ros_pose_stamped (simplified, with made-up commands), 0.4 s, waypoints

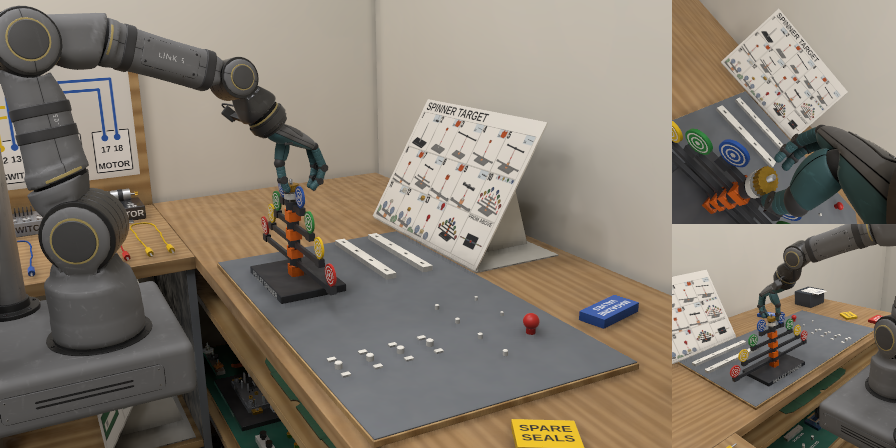R 422 98 191, 0 -1 -100, 100 0 0, 34, tips 10 15 105, 20 62 105, 5 62 105. Base. Camera -5 -1045 487, 38 88 -29, 91 -41 -4
pose: {position: {x: 0.4222, y: 0.0982, z: 0.1908}, orientation: {x: 0.708, y: 0.707, z: -0.002, w: 0.004}}
gripper: {position: 0.0343}
thumb: {thumb_x: 0.0098, thumb_y: 0.0146, thumb_z: 0.1045}
index: {index_x: 0.0202, index_y: 0.0615, index_z: 0.1053}
middle: {middle_x: 0.0054, middle_y: 0.0615, middle_z: 0.1054}
base: {forward: 0.0000, left: 0.0000, turn_left: 0.000}

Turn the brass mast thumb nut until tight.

pose: {position: {x: 0.4049, y: 0.1255, z: 0.1909}, orientation: {x: 0.708, y: 0.706, z: 0.000, w: 0.004}}
gripper: {position: 0.0305}
thumb: {thumb_x: 0.0146, thumb_y: 0.0191, thumb_z: 0.1046}
index: {index_x: 0.0200, index_y: 0.0613, index_z: 0.1052}
middle: {middle_x: 0.0055, middle_y: 0.0615, middle_z: 0.1054}
